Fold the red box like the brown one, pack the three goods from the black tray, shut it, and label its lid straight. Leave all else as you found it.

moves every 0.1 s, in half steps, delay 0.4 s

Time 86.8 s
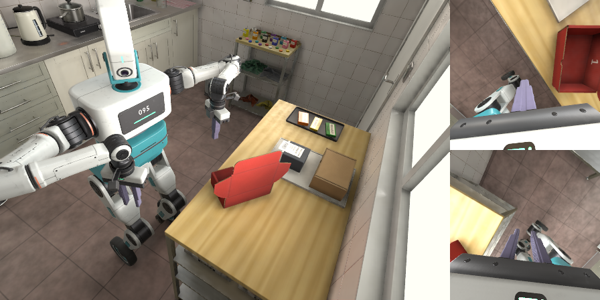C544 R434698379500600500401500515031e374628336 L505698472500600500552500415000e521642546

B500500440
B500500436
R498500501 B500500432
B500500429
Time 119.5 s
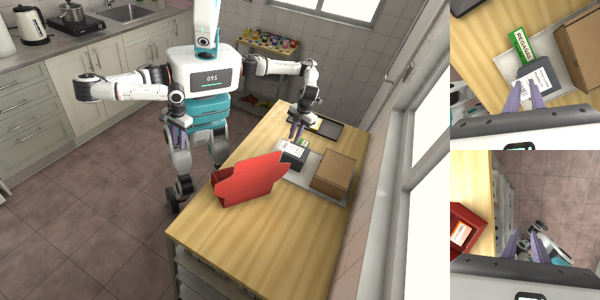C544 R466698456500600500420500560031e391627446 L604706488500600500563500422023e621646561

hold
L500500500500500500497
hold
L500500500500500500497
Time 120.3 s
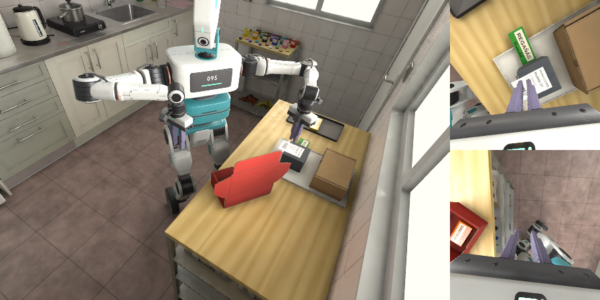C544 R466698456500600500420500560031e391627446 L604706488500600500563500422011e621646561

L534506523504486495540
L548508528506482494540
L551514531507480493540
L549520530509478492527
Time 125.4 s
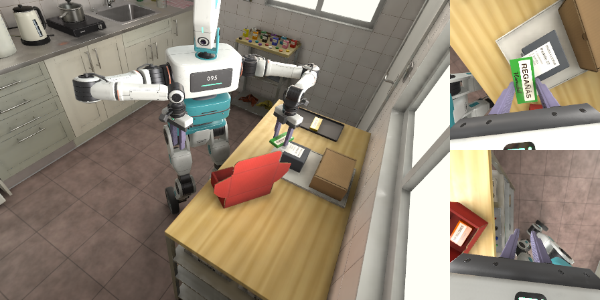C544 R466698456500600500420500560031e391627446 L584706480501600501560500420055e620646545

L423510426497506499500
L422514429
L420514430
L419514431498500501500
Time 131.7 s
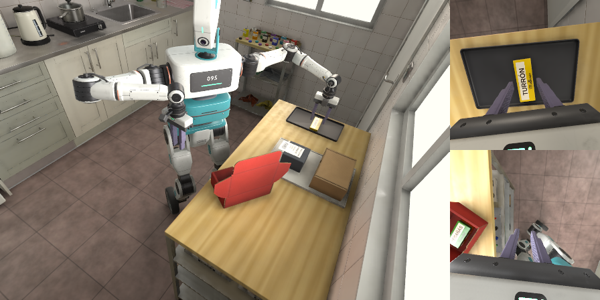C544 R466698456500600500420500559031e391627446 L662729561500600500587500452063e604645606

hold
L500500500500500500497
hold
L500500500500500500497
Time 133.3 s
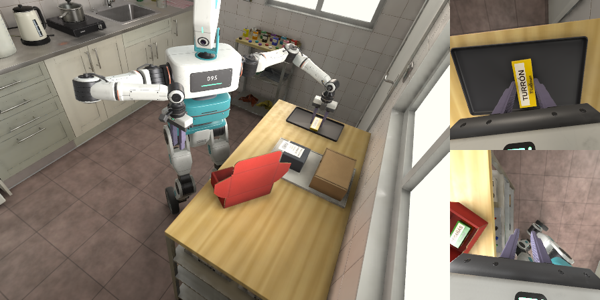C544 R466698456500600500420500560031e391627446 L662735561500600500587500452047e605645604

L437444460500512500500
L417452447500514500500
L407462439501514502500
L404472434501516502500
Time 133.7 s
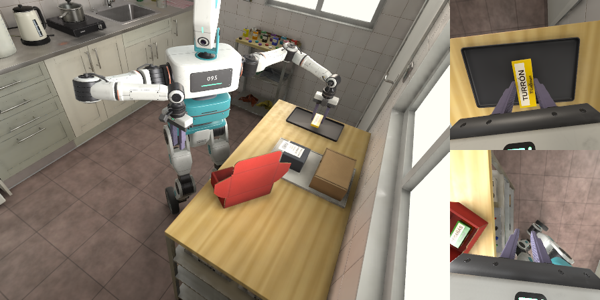C544 R466698456500600500420500560031e391627446 L661726560500600500587500451047e604645607

L403478430499516503500e511506488
L402480428499516503500e519510478
L402480428499516503500e527506468
L402482428499516503500e532504457
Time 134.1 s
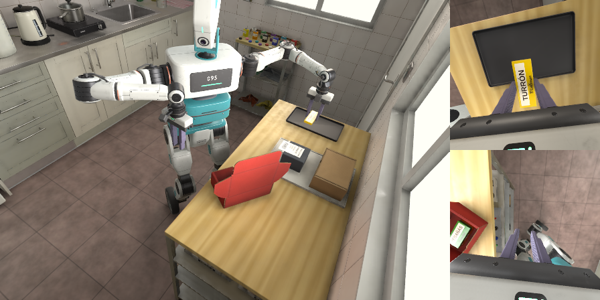C544 R466698456500600500420500560031e391627446 L644715549501600500582499442047e601644610

L404482427499516503500
L408486422500516500500
L414490418500516500500
L422494410499516503500
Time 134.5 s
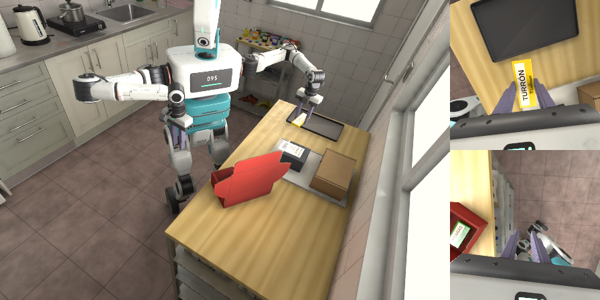C544 R466698456500600500420500560031e391627446 L622710533501600500574500433047e604645606

L426498405499516503500
L428500402499516503500e530504368
L428500402498516501500e516502367
L428500402498516501500e503498366
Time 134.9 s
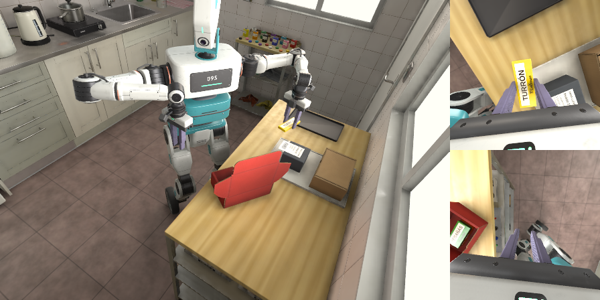C544 R466698456500600500420500560031e391627446 L602707516502600501565499424047e614646589

L428500402498516501500
L428498402498516501500
L429500403498516501500
L430504405497514499500
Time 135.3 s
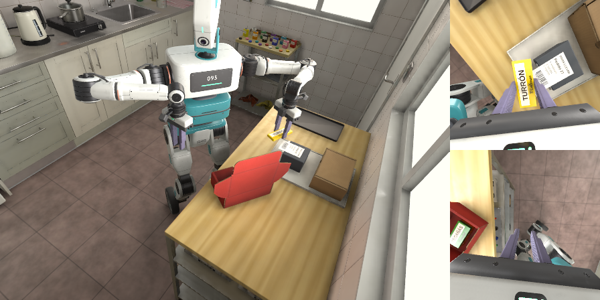C544 R466698456500600500420500560031e391627446 L586706494501600501555500417047e621647560

L429506408497510499500
L428510413498506501500
L430514417
L432518418
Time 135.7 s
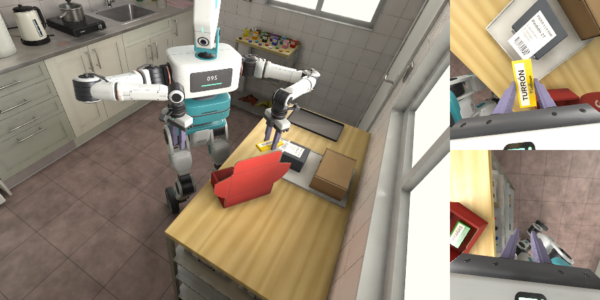C544 R466698456500600500420500560031e391627446 L570706472500600501545501411047e616647531

L433518420
L436520425
L443524432
L459536448
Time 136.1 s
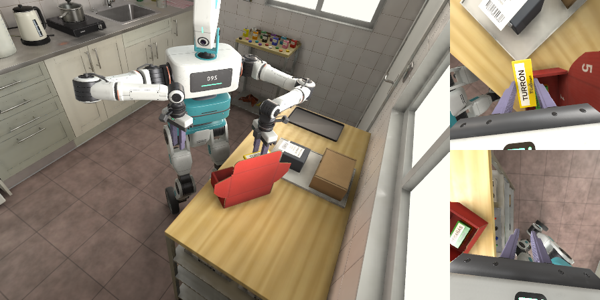C544 R466698456500600500420500560031e391627446 L554708453501600501540501408047e603648508

L474550467497500499511
L488556486
L497550495
L502534499
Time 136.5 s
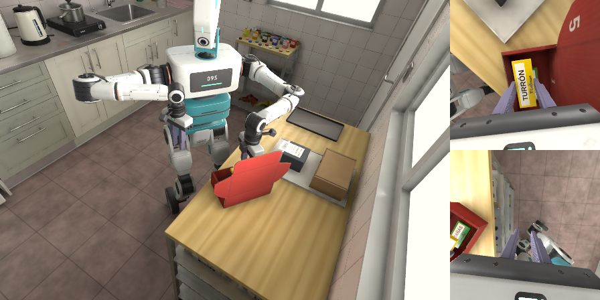C544 R466698456500600500420500560031e391627446 L540713437500600501540501408047e587650494

L503518501
hold
L500502500
hold
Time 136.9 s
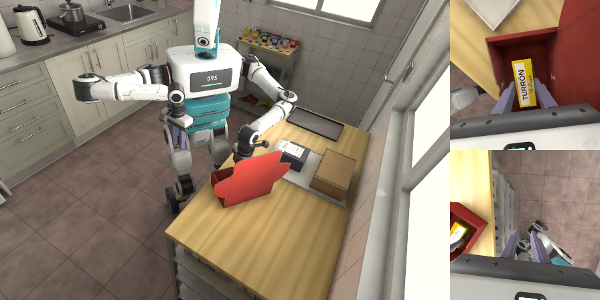C544 R466698456500600500420500559031e391627446 L536724432501600500540500409058e582655491

hold
L500482500
L501460502501500502472
R504498495 L506432506499500506500
R512494485502504499500 L513410513495500511500
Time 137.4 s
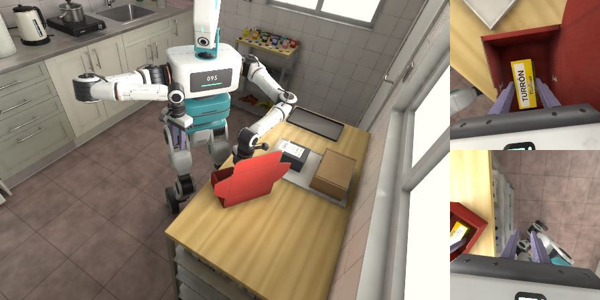C544 R466698456500600500420500560031e391627446 L536726432501600500540500408058e582656491

R528482460506510494500 L525398524490500518500
R545472434508516490500 L535394535490500525500
R559466415511522488500 L542390535489500531500
R569462404513526487500e542488480 L549390530488500532500
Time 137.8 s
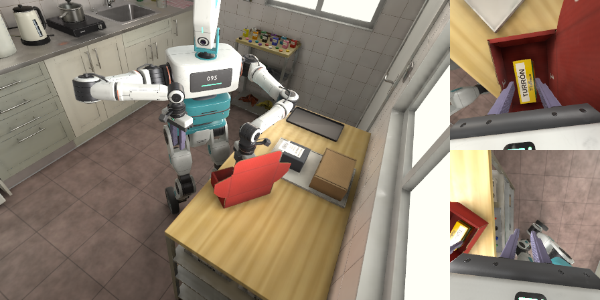C544 R466698455500600500420500560031e391627446 L536718433499600500540500408058e584652492

R573458399512526485500e551486479 L556390520487500535500
R571458398510526486500e557492477 L563390509487502535500
R571464398512526485500e561498476 L565394500486502533500
R571470398512526485500e567502478 L561402491486500533500
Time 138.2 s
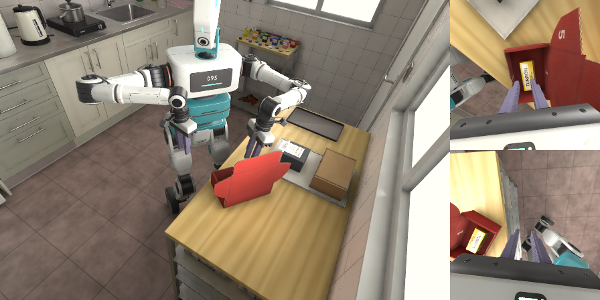C544 R475692442506600506427500569031e396627444 L544694439481598491541499409030e599646504

R571482398510526486500e577506478 L541428464486500533500
R569496402510524486500 L516456434486500533500
R552506420507518488500 L494484411488500532500
R536508445504514492500 L482502404489500527500
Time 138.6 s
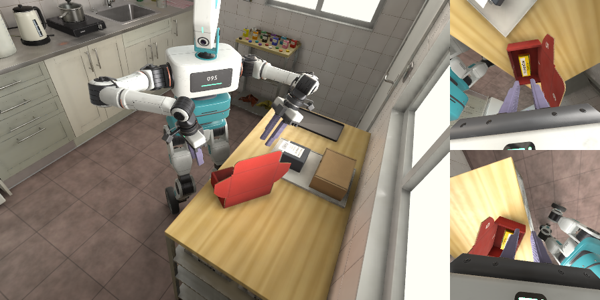C544 R491684420519597514442499582031e409625438 L557670442457588480540499408030e610643518

R518502473 L483504430492498517500
L489504462496498508500
L495502484
R500500500 L499502496
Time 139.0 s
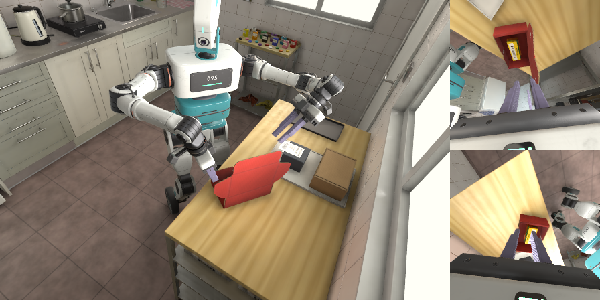C544 R505682399531593519457496590031e426628434 L562659429436572472540500408030e608645515

hold
hold
R501506502499500498500 L491508497
R504514502 L480518492501500502500
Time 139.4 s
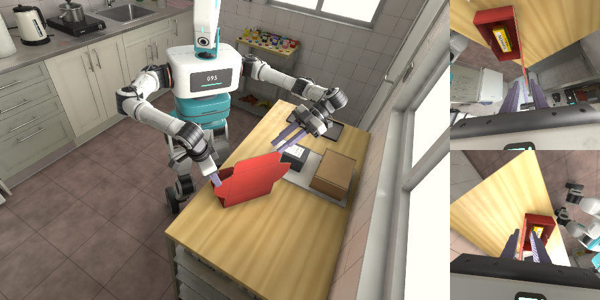C544 R508682396533593518460496591031e430629434 L560659419430565469540500408030e603646508

R508524504 L470528487
R511532505498498501497 L460536483501500502497
R512538507 L456540481
R514540507 L457538483500500500500
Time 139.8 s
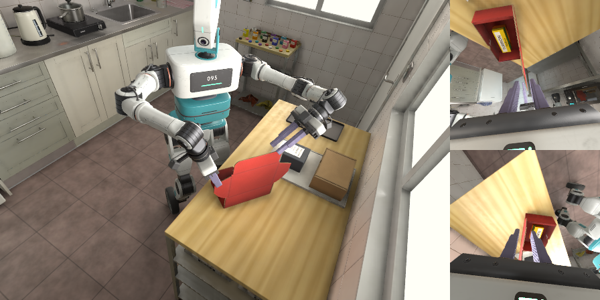C544 R508683396533593518460497591031e429629433 L558660418430565469540500408030e603647508

R512534507500502500497 L464532485500500500497
R508522504 L473522489
R504510502499500498497 L487512494499500498497
L494504499
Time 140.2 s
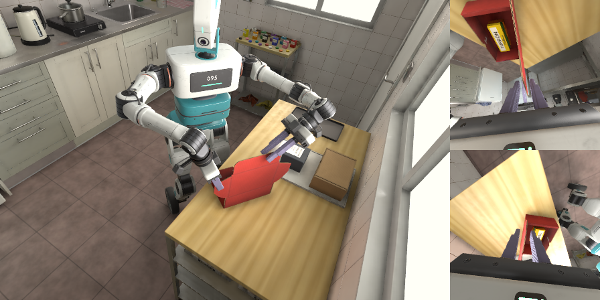C544 R510690398533593517459497591028e430632433 L550668414430564470540501408027e600651505

R500498500500500500497 L500500500497500499497
R500498500 L501500502497500499500
R500500500500500500497 L501500502497500499497
L500500500497500499500
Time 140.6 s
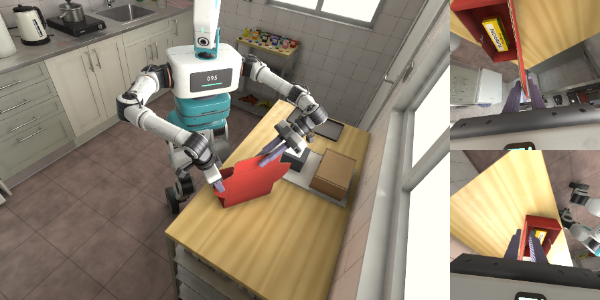C544 R512694398533593517459498591022e430634432 L545673412430565470540500408022e598653504

R500500500500500500497 L500500500492500496497
R500500500 L498500504484500494500
R500500500500500500497 L497502509471500488497
L496504512460500483500e541518555
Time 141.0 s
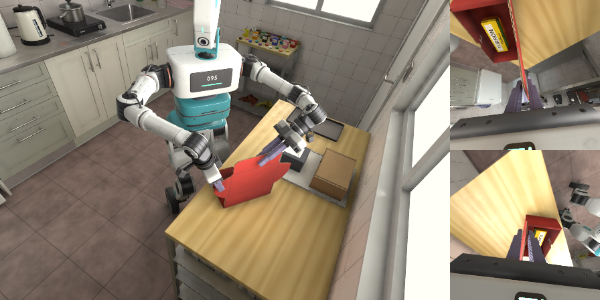C544 R512694398533593517459498591016e430634432 L545673413431565468540498408016e599654505

R500500500500500500497 L496504512455500479497
L496508512452500479500
R500498500500500500497 L497508509450500478497
L497510509450500478500
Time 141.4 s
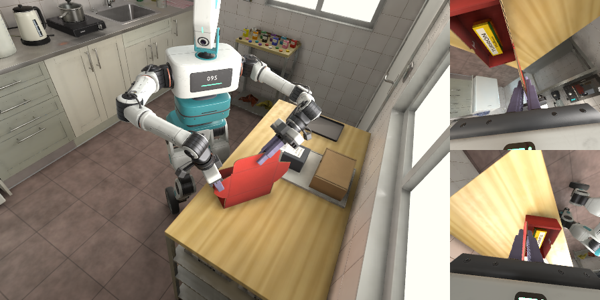C544 R512694398533593517459498591010e429634432 L544673414435563457539480410010e603656509

L497510509450500478500
L498512508450500478500
L498514508451500480500
R499500503503500501506 L499514506452500479506
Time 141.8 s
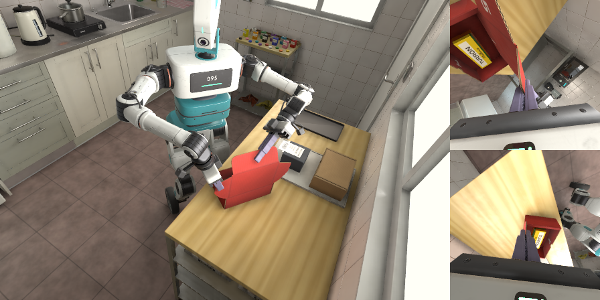C544 R512694398534593516459498591002e429634433 L543674416445553435533443425002e611661523

L498514504452502479500
R500500500 L499514503452502479500
L499514503451500480500
L498516501451500480528e460586534
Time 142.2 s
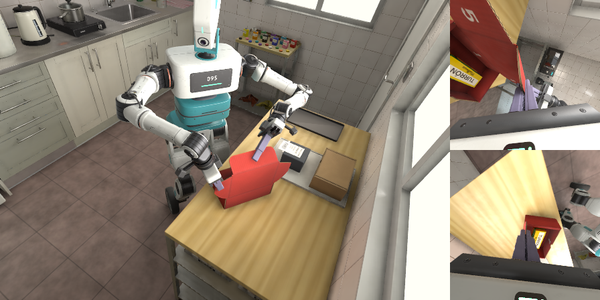C544 R512694398533593516459499591002e429634433 L542676419453533418521414454002e614668535

L499516498452500479500e455580530
L502518499456500481500e458562520
L502516499467500486500
L503512498479498490500
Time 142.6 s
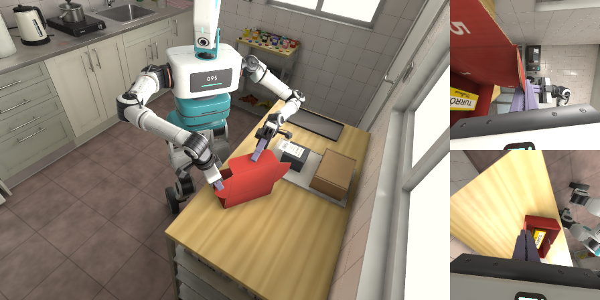C544 R512694398533593517459498591002e430634432 L542679420456507411505401490013e611682543

L503508498489498495500
hold
hold
L507500507511500505500
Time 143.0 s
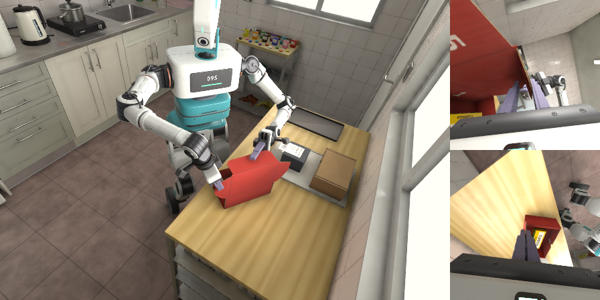C544 R512694398533593517459498591002e430634432 L541682420455487412492402519031e603696548

L512496518521500510500
L523490535532498515500e530466535
L531484551541500518500e541448547
L539478563548500521500e554416553
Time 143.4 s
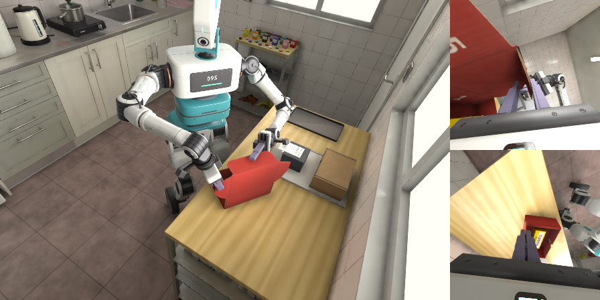C544 R512694398533593517459498591002e430634432 L542682420455485412491403521031e601697548

L543474565549500520500e560386551
L550480553549500520500e549382542
L553488540550500522500
L558490534551500524500
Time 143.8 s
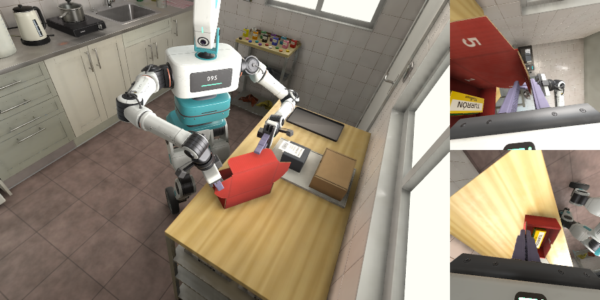C544 R512694398533593517459498591002e430634432 L547679429456503410503400495031e608689555

L561488531554500524500
L560488525557502525500
L556492520557500525500
L551502497558498519500
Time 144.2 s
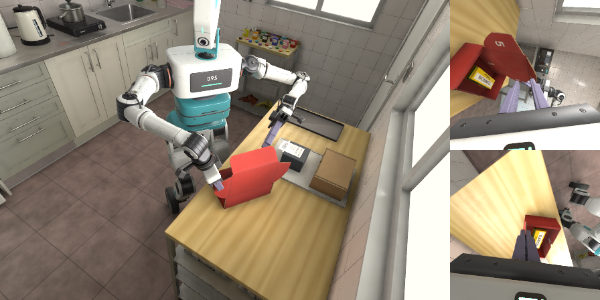C544 R512694398533593517459498591002e430634432 L558675440454530417518411458031e618666565

L545514470562496510500
R500500500 L536522450563494504500
L532526440560492501500
L527528444554492495500e459450362
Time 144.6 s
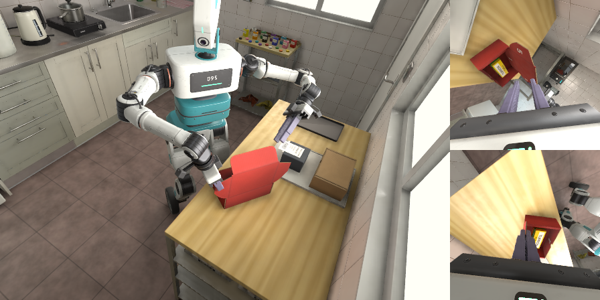C544 R512694398533593517459498591002e430634432 L572673445446554435532442426031e620660562

L522526450549496487500e447438377
L517524460541500478500
L508520476531504470500
L502516489518508469500
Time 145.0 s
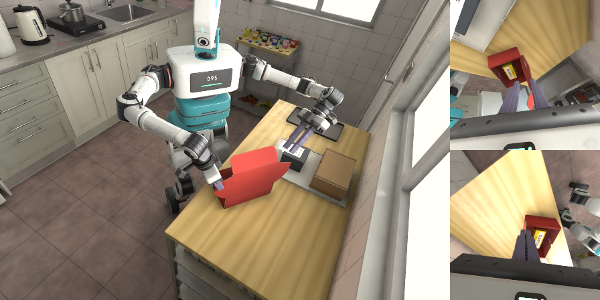C544 R512694398533593517459498591002e430634432 L580678435445575463537482409031e616657533

L501510494507506478500
L501506497
L502504499501500497500
hold
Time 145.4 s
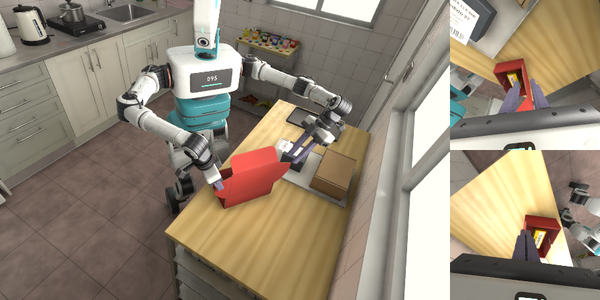C544 R512694398533593517459498591002e430634432 L583682428458590487534502406031e604645509

hold
L494508499500498500500
L490520499500494500496
L487534499500492500500
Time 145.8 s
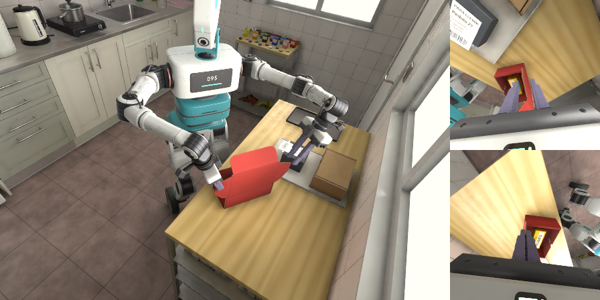C544 R512694398533593517459498591002e430634432 L583683428464593490532502405031e601643506

L486542500499490498500
L486542500499490498500
L487532499498492501496
R502500499500502500500 L492518498498494501500
